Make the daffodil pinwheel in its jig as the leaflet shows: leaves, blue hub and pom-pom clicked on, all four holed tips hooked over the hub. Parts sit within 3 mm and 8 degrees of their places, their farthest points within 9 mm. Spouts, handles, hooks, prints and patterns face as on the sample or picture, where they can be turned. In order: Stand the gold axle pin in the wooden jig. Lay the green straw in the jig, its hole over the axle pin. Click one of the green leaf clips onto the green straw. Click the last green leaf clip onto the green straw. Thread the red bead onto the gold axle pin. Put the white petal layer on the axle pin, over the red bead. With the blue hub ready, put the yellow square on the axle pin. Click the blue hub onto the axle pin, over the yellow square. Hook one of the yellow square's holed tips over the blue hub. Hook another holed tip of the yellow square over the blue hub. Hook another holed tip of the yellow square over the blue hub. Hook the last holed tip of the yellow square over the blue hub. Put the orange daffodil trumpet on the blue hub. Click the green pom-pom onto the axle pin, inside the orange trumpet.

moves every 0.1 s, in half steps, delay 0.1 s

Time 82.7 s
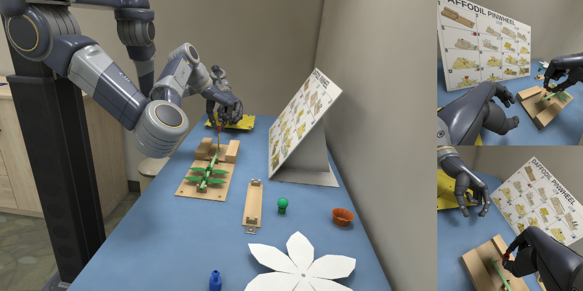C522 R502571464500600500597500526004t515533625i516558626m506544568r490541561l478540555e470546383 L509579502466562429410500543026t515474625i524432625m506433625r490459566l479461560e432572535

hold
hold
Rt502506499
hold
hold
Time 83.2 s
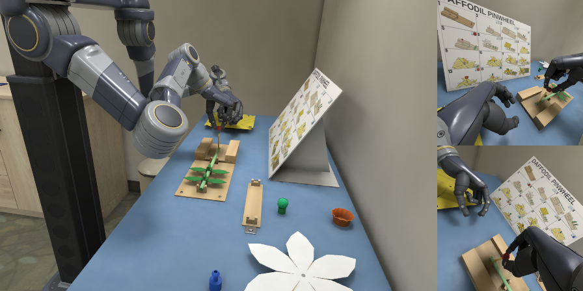C522 R502571464500600500597500526004t516533625i516558626m506544568r490541561l478540555e470546383 L509579502466562429410500543026t515474625i524432625m506433625r490459566l479461560e432572535

R498504498
R499510496
R499512496
R498510498
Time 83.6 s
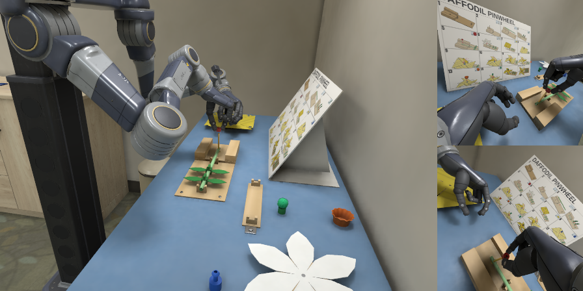C522 R502573464500600500597500526004t517533625i516558626m506544568r490541561l478540555e469547383 L509579502466562429410500543026t515474625i524432625m506433625r490459566l479461560e432572535

R498510498
R498510498t499506498
R498508498
R498506498
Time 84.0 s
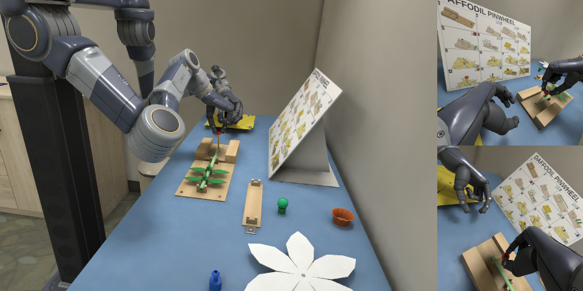C522 R502575464500600500597500526003t516533625i516558626m506544568r490541561l478540555e468548382 L509579502466562429410500543026t515474625i524432625m506433625r490459566l479461560e432572535

R498504498
hold
hold
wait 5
R498510498
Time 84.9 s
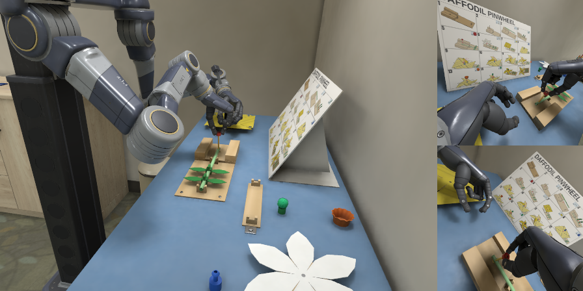C522 R502576464500600500597500526003t515533625i516558626m506544568r490541561l478540555e467549382 L509579502466562429410500543026t515474625i524432625m506433625r490459566l479461560e432572535

R498520498e495504493
R498530500e493506493
R500534500
R498534500
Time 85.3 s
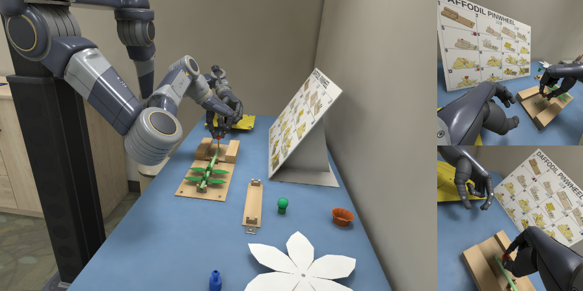C522 R502580464500600500597500526003t515533625i516558626m506544568r490541561l478540555e466550381 L509579502466562429410500543026t515474625i524432625m506433625r490459566l479461560e432572535

R496530499
R498522498
R500512498t501504499i500496499
R498506500t500501500i500498500
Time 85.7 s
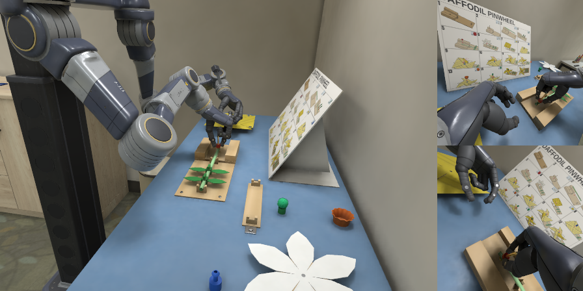C522 R502587464500600500597500526003t515533625i516558626m506544568r490541561l478540555e464552381 L509579502466562429410500543026t515474625i524432625m506433625r490459566l479461560e432572535

Rt500499500i500501500
Rt500498500i500502500
R498498498t500497500i500503500
Rt500496500i500504500
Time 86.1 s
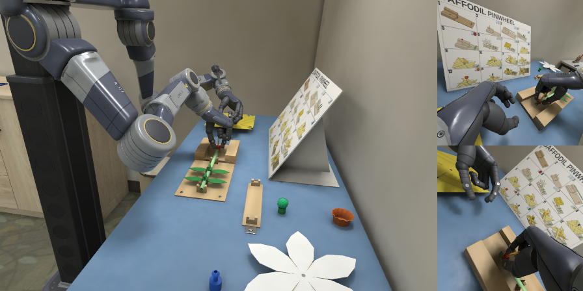C522 R502588464500600500597500526006t515531625i516560627m506544568r490541561l478540555e463553381 L509579502466562429410500543026t515474625i524432625m506433625r490459566l479461560e432572535

Rt500495500i499507499m500500502r500500502l500500502
Rt500498500m500499503
Ri499503499m500499504r500499503
Rm500500502r500500502l500500502
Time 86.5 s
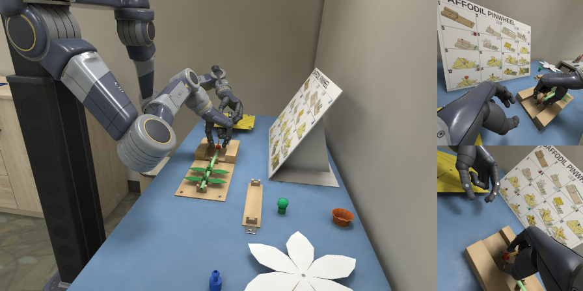C522 R502588464500600500597500526013t515527625i515566626m506543570r490541562l478540556e463553381 L509579502466562429410500543026t515474625i524432625m506433625r490459566l479461560e432572535

R498498498m500500502r500500502
R498496498m500501502r500500502
hold
Rl501499501
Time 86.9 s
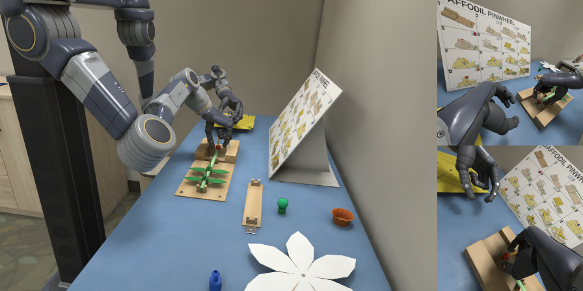C522 R502588464500600500597500526013t515527625i515567625m506543573r490540565l478540558e463553381 L509579502466562429410500543026t515474625i524432625m506433625r490459566l479461560e432572535

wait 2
R500486498
R500468498
R500444498e523476504
R500426490t500496500i500503500e526468499
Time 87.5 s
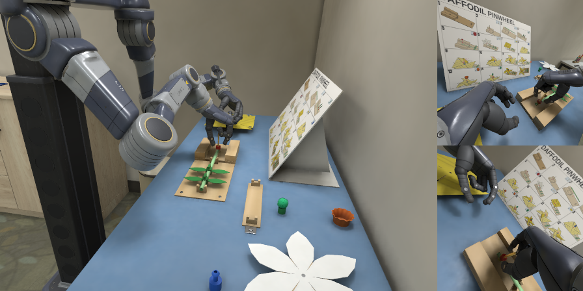C522 R502583464500600500597500526013t515527625i515567625m506544574r490540566l479539559e466550381 L509579502466562429410500543026t515474625i524432625m506433625r490459566l479461560e432572535

R508436458t500488500i500512500e507476472
R516460424500498500500t500480500i500520500e483490440
R523486404t500476500i500524500e459500424
R524502400t500474499i500525499e445506423
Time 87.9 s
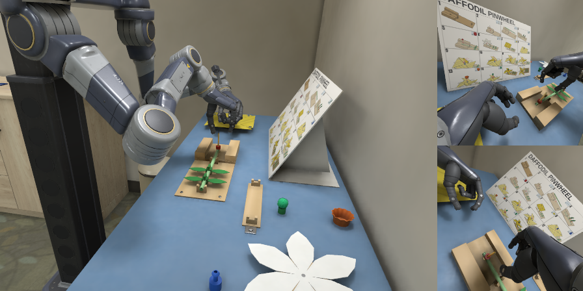C522 R505571453500600500596500527037t515512625i515583626m506544574r490540566l479539559e463547370 L509579502466562429410500543026t515474625i524432625m506433625r490459566l479461560e432572534

R524508400t500480498i500519498e440506428
R524510400500498500500e437504434
R524510398e434502441
R524510398e438498451
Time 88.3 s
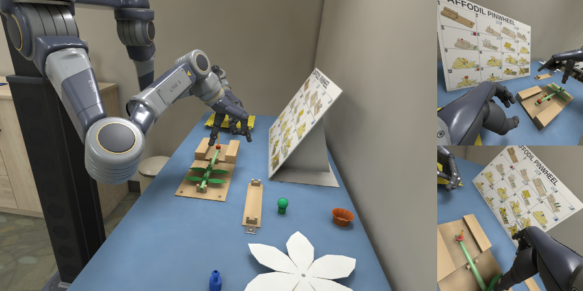C522 R511573430500600501596500528071t515489623i515605624m506544574r490540566l479539559e448548355 L509579502466562429410500543026t515474625i524432625m506433625r490459566l479461560e432572535

R524510400500498500500e441496458
R524510400e446494463
R524508400e453492468
R524508400e460490473
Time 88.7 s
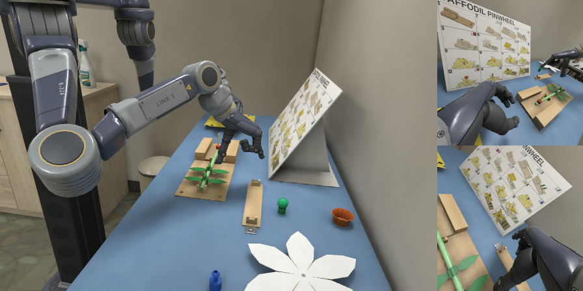C522 R517576407500600501596500529072t515488623i515605624m506544574r490540566l479539559e436547347 L509579502466562429410500543026t515474625i524432625m506433625r490459566l479461560e432572535

R524510400500498500500e465488478
R524510400e472486481
R524508400
R524510400498498498500
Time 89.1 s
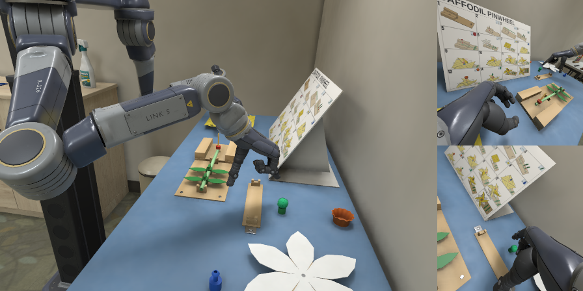C522 R523578385499600501596500530072t515488623i515605624m506544574r490540566l479539559e430544343 L509579502466562429410500543026t515474625i524432625m506433625r490459566l479461560e432572535

R524510402
R524510400
R524508400e508480490
R524508402500498500500e517476491
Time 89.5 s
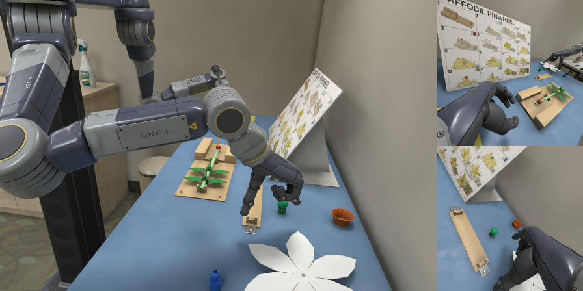C522 R528580365500600500595500530072t515488623i515605624m506544574r490540566l479539559e429542341 L509579502466562429410500543026t515474625i524432625m506433625r490459566l479461560e432572535

R524508402e524480496
R524508402e530482498
R522508412498498498500e533480500
R517508426
